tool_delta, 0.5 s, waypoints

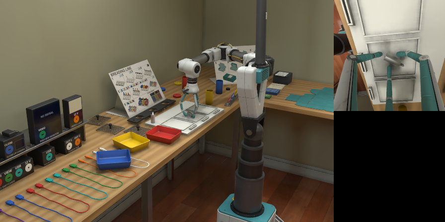R 150 910 2333, 0 100 -1, -37 1 93, 49, tips 0 -31 199, 27 16 199, -27 15 199. Base. Camera 1794, 0 35 93, 100 0 0

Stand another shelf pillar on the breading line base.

R500507490534500500499t500500500i500500500m500500500 B500500500
